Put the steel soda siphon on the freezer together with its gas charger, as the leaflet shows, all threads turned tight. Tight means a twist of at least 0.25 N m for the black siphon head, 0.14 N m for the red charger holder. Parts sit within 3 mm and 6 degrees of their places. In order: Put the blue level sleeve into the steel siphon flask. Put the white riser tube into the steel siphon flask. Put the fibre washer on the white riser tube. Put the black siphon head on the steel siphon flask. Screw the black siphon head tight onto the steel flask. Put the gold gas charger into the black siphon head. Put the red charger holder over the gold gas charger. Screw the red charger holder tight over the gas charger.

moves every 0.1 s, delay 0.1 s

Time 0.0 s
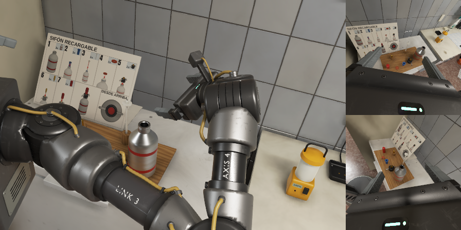C535 R510606423451550572560460569110e528607319 L403589449566550557564502423110e307528431

hold
B498500494
B493500480
B487500461
R501499495 B481501446
L502499495 B479501439
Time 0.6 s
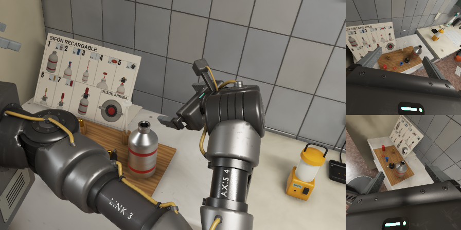C535 R514607411456550575565460565110e525607309 L409590445570550552558502419110e311528433

B479501441
B482501451
B488500465
B495500484
R500501505 B501500490
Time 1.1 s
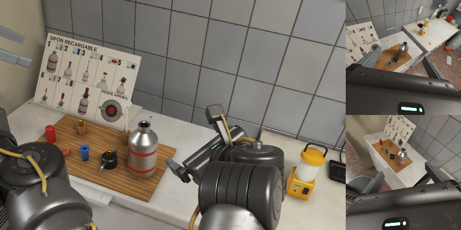C535 R520606377470549582576460552110e511607274 L423589429578550539543503410110e325528436

R500501505 L499500504 B504500481
R501500502 L500500502 B506500463
R501500498 L501500499 B508500448
B510500438
R500500498 B512499431
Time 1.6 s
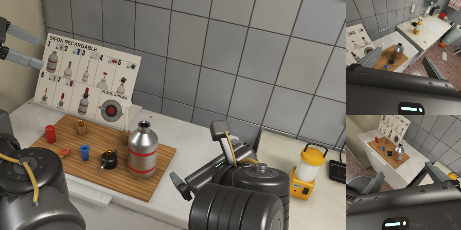C535 R524606364480550584581460543110e504607263 L433589428582550529532502405110e335528444

R500500500 L501500501 B513499426
B513499424
L500500500 B512499429
B511499436
B509500445
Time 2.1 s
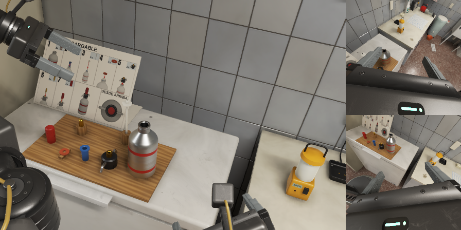C535 R526606333503550587590460520110e480607241 L455590418586550507507502400110e364528459

B507500459
R499499502 B505500472
L498500502 B502500486
R500500503
hold
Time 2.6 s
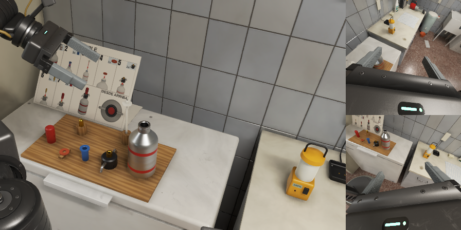C535 R524606320513550586591460510110e466607232 L464590413587550497495502400110e380528464

hold
hold
hold
R501503514501500501500 L502508508499498502460
R502507528502499503500 L504517517497496504460
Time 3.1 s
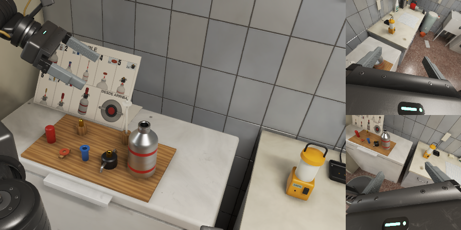C535 R524607321512550586591460510110e466607232 L463590413587550497496502400110e380528464

R504512542502499504500 L507527526496494506460
R506514551503499505500 L509533532495492507460
R505515556503499505500 L508538533495492508468
R504515556504499505500 L505540532495492509500
R502515554504499505500 L501541531496492509500e512522519
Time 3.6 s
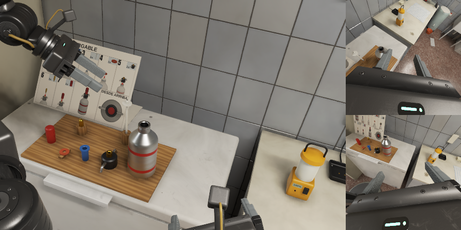C535 R527613344507546588594467510110e482609237 L467605426580560503508495400055e387537473

R500515555504498505500 L498542530496492509500
R498515555503498506500 L497542527496492509500
R496517555503499506500 L496544526497492509500
R493518554504499506500 L494544526497493509500
R489518553504499506500 L490545524497493509500
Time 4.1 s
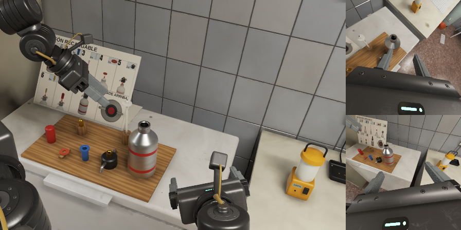C535 R527621372500541591596476511110e505606248 L466627441568572509522491403055e393549482

R486518552504498506500 L487544522497493509500e507525514
R482518552503498506500 L485545520498493510500e508524512
R480519551503499506500 L484545519498494510500e506526512
R477519549503499506500 L483545518498494510500e505527513
R474520547503498506500 L480544516498495510500e504527512
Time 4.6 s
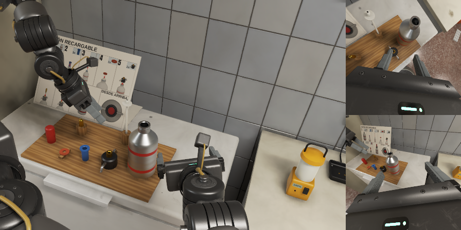C535 R519630399493535593598485513110e526606269 L460650452554583513535492407055e397563490

R470519546503498506500 L477544514498495510500e504527511
R467520544503498506500 L475544513499495510500
R467519542503498506500e520517555 L474542512499495510500
R468519541503498506500e515521556 L474539510499496510500
R472516538503498505500e510522551 L477534509499497508500
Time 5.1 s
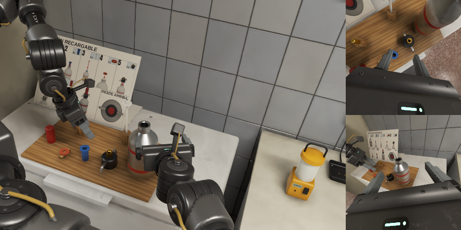C535 R504640422486529595599495516110e540612296 L448672459537592515544497410055e399578496

R479512530502499504500e506517540 L482526506499497506500
R488507521501499503500e503511526 L487517504499498504500
R496503511e501505513 L493508501
R499501503 L498502499500500501500
hold
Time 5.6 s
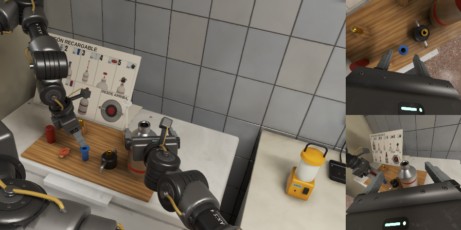C535 R497645434483526595598500518110e543620314 L441682461529594515547499412055e398586499

hold
hold
L502511502
L505521504
L507526504
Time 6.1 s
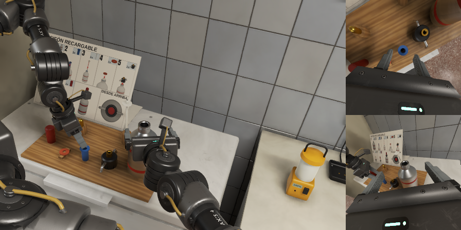C535 R497645434483526595598500518110e543620314 L442685462529595515547500412055e399587499

L507522504501500500500
L504515502
L502508501
hold
hold
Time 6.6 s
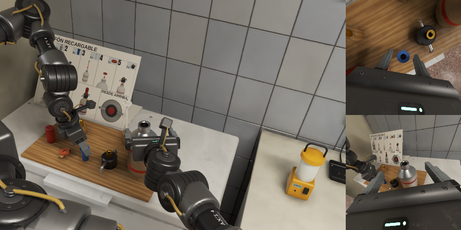C535 R497645434483526595598500518110e543620314 L444693463529595516547501412055e400597499

hold
L500500500500500500473
hold
hold
hold
hold
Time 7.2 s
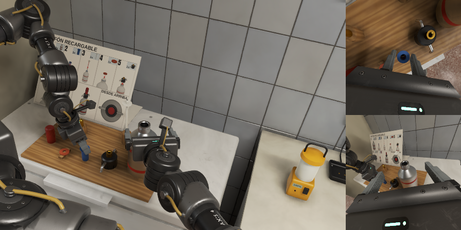C535 R497645434483526595598500518110e543620314 L444693463529595516547501412033e400597499

hold
hold
L500500500500500500495
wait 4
L500487499
L502473499
L510460499500501500500
L518456497500503500500e500460491
L527453496500504500500e502459488
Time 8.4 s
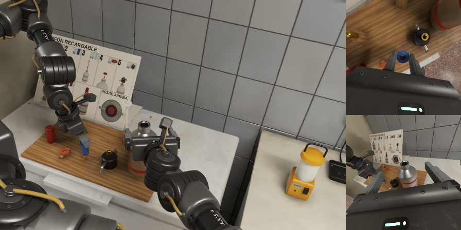C535 R497645434483526595598500518110e543620314 L446684463529594515546500411032e400589499

L530454496500504500500e504465486
L531455497500504500500e503468486
L531455497500505500500e503470486
L531455496500505500500e504471484
L531455496500504500500
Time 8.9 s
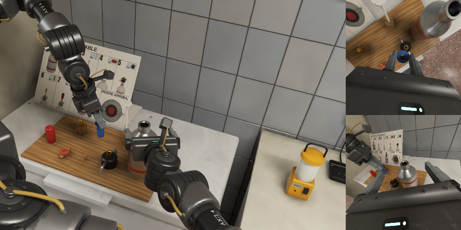C535 R497645434483526595598500518110e543620314 L460661461530595513540500408032e401571492

L534458495500504500500
L537461495500504500500
L542470495500505500500
L544479495500505499500
L544490495500504499500
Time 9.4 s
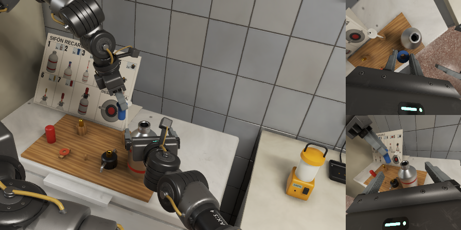C535 R497645434483526595598500518110e543620314 L478641458530595511532500405032e407560482

L538499496500503499500
L524509498
L510514499
L501511500
hold
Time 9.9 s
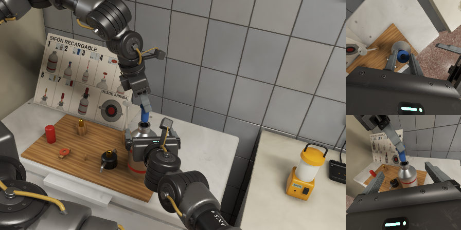C535 R497645434483526595598500518110e543620314 L494641456531595509528500404032e417563474

hold
hold
L500500500
L500502500
L500507500
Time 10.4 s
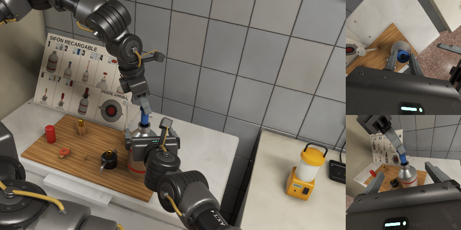C535 R497645434483526595598500518110e543620314 L494642456531595509528500404032e418564475

L500511500
L500515500
L500517500e504507501
L500519500
L499518500
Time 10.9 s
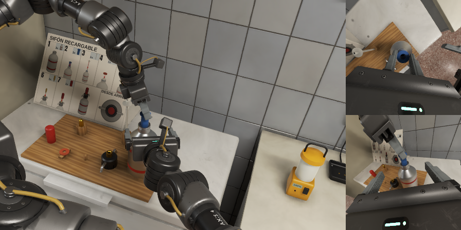C535 R497645434483526595598500518110e543620314 L494648456531595509528500404032e419567475

L499516499
L499512500
L500508500
L500504500
hold
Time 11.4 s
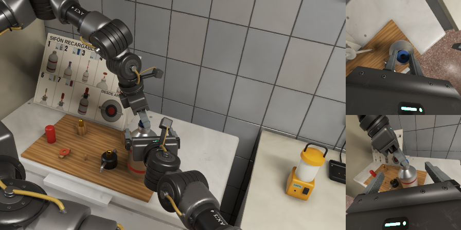C535 R497645434483526595598500518110e543620314 L494655456531595509528500404032e420571476

hold
L499500500500500500513
hold
hold
L500500500
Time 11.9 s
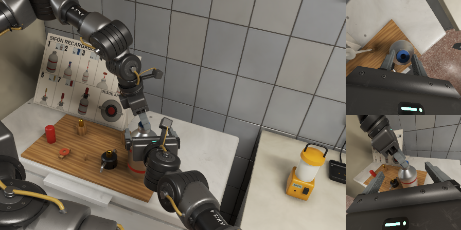C535 R497645434483526595598500518110e543620314 L494656456531594509528500404045e420571477

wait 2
L499489502
L495479507500499500485
L486479522500495499500
L476488537501491498500
L470497546501489498500
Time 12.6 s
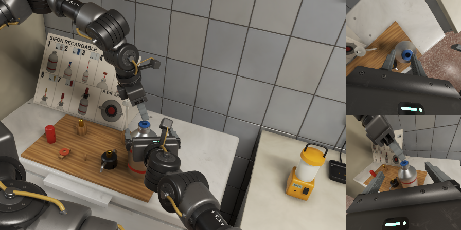C535 R497645433483526595598500518110e543620314 L490649461532594511532500405034e417568478

L469502547501489498500
L471504545501489498500e468501522
L473504541501490498500
L479502531501492499500
L485502522501495500500
